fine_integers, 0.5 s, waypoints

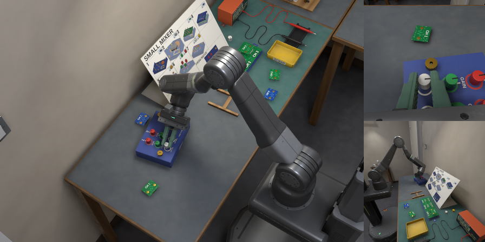R 545 98 84, -12 77 -63, 99 16 0, 17. Base. Camera -75 752 1652, 34 -41 -85, -83 -56 -6
54452,9806,8418,-15324,-17997,-7361,1689,0,0,0

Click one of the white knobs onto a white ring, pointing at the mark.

54443,9818,7969,-15410,-18062,-7235,0,9,8,3
